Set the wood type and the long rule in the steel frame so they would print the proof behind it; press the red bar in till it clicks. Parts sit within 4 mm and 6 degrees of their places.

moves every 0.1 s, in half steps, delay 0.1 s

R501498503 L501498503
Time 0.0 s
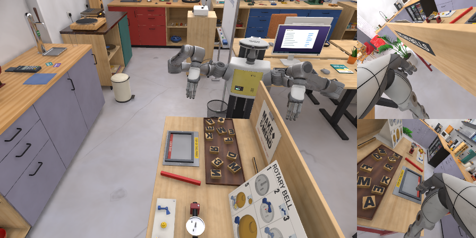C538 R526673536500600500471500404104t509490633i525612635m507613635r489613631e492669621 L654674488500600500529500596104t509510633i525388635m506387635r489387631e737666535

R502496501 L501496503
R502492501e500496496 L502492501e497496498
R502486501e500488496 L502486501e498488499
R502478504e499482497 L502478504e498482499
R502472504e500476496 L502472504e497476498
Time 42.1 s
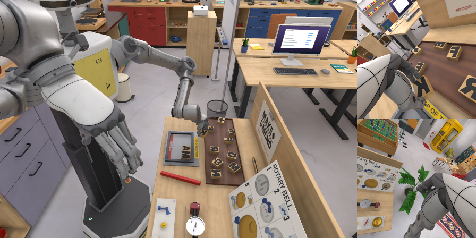C538 R470573318500600500585500447104t509490633i525612635m507613635r489613631e379569309 L531709481500600500434500425046t513481634i526419635m507419635r489454560e510635546

L450500481500568500500t501485498e499482521
L450498481500568500500t501485498e497482520
L450498479499568502500t501485498e496480521
L450502479497568501500t501485497e496480521
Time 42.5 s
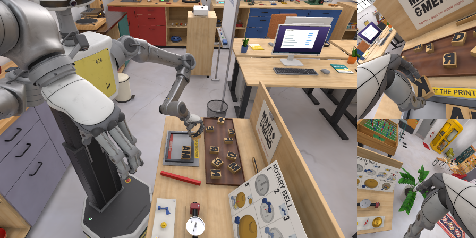C538 R470573318500600500585500447104t509490633i525612635m507613635r489613631e379569309 L522709477500600501408500461046t513481634i526419635m507419635r489453560e509632550

L453506481497566501500t501485497e496480521
L456512485499560502500t501485497e496484518
L471518490499540502500e497494510
L486522496497518501500e496504502
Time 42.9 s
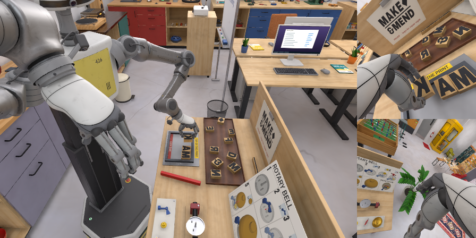C538 R470573318500600500585500447104t509490633i525612635m507613635r489613631e379569309 L513712474500600501400500504046t513481634i526419635m507419635r489453560e508629554

L497514501
L499504502
hold
hold
L499508502
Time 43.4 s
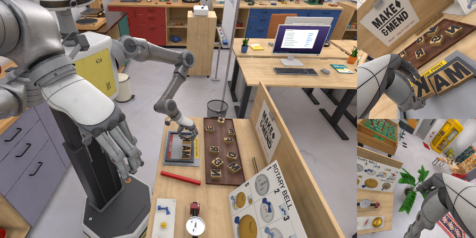C538 R470573318500600500585500447104t509490633i525612635m507613635r489613631e379569309 L513713474500600500400500504046t513481634i526419635m507419635r489453560e508629554

L500518504
L500526504500498500500
L499528502
L500524500
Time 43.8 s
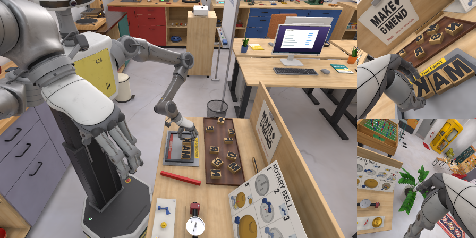C538 R470573318500600500585500447104t509490633i525612635m507613635r489613631e379569309 L513719474500600500400500503046t513481634i526419635m507419635r489453560e507632554

L499516497
L501508494
L502502492
hold
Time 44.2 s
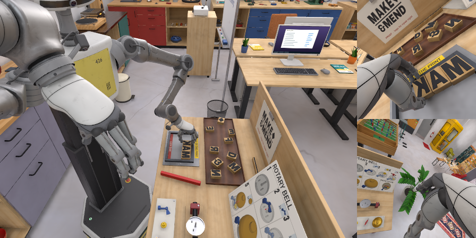C538 R470573318500600500585500447104t509490633i525612635m507613635r489613631e379569309 L514721473500600500400500503046t513481634i526419635m507419635r489453560e506634552

L500500500
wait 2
Lt501492499i499503499m500503499
L500498500t500499500i500499500m500499500
L500496500t500501500
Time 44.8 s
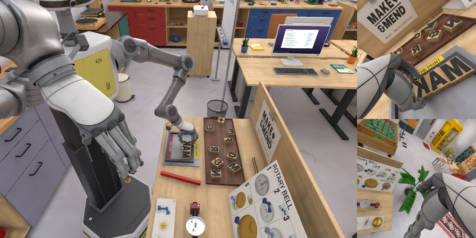C538 R470573318500600500585500447104t509490633i525612635m507613635r489613631e379569309 L514721473500600500400500503047t513482634i526419635m507419635r489453560e506634552

L497494501i500499500m500499500
L497488501i500499500m500499500
L497484501t500501500i500498500m500498500
L499478502t499504500i500495500m500495500r500501502e508486498
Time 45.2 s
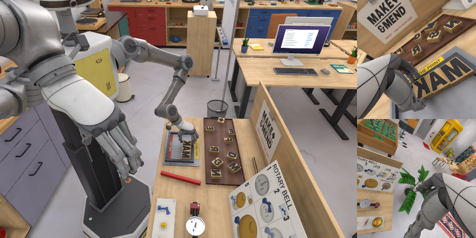C538 R470573318500600500585500447104t509490633i525612635m507613635r489613631e379569309 L514719472500600500400500503049t513483634i526418635m507417635r489453560e507633553

L502472504500496500500t499507500i500492500m500492500r500502506e510482499
L520462510500484500500t499509500i500490500m500490500r500503507e511476502
L543460517500470500500i500492500m500492500r500502507e512476500
L570472527500454500500r500501505e514478497
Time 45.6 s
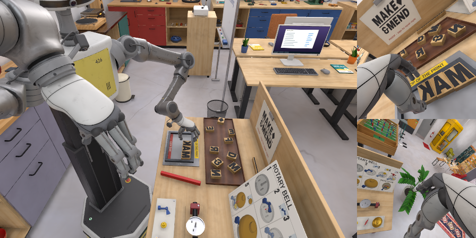C538 R470573318500600500585500447104t509490633i525612635m507613635r489613631e379569309 L519712474500600500400500492069t512492634i526407635m507406635r489456568e509629553

L590490534500442500500e513488489
L599496537500436500500r500500502e513494482
L601498538501434498500e515500476
L599498537501434498500e516504470
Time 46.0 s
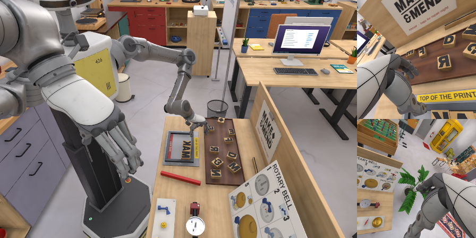C538 R470573318500600500585500447104t509490633i525612635m507613635r489613631e379569309 L539711482499600499414499449072t511493634i526405635m507405635r489457571e511626551

L598498536501434498500e519504465
L599498537503434499500
L601496538503434499500
L599498537501434498500
